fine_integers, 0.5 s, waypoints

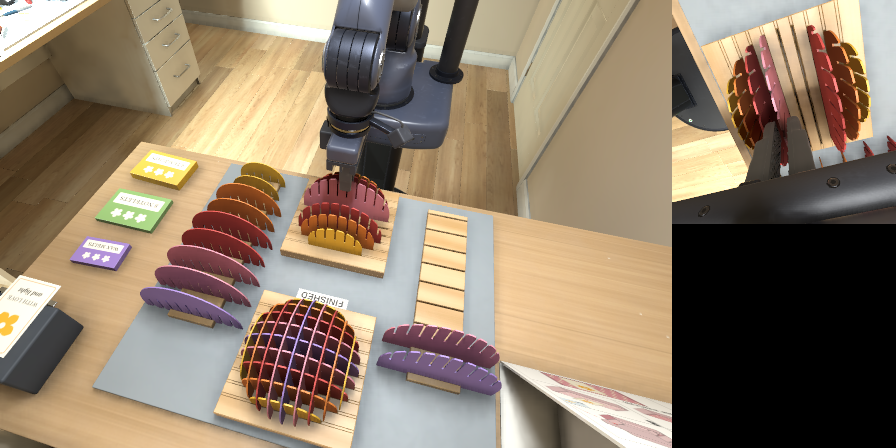R 433 -1 972, 0 0 -100, 100 1 0, 10. Base. Camera 879 85 1441, -59 -14 -80, -25 97 2
43316,-100,97219,-22110,-22252,2,1000,0,0,0

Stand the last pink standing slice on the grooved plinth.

47076,3391,102276,-22112,-22257,-3,2570,-5,-8,1
